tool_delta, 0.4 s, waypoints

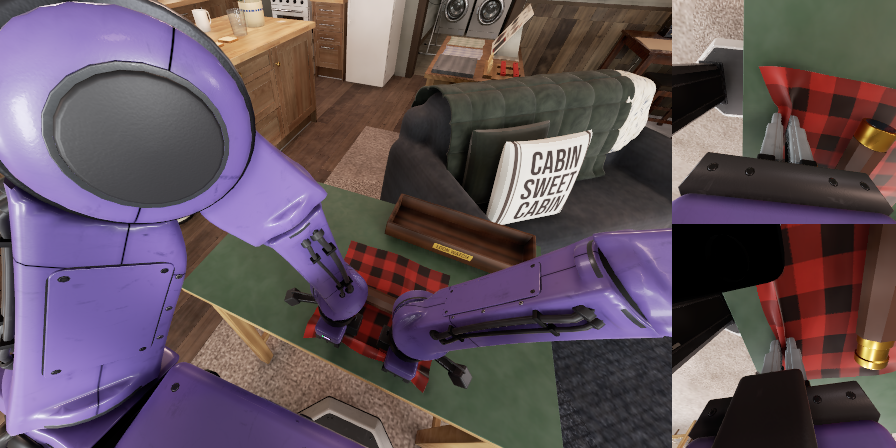R 122 577 131, 0 100 0, 43 0 90, 10. L 3 577 187, 0 100 0, 43 0 90, 11. Base. Camera 591, 0 75 66, 100 0 0

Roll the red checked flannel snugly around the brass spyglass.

R500502495500500500495 L500500495500500500495
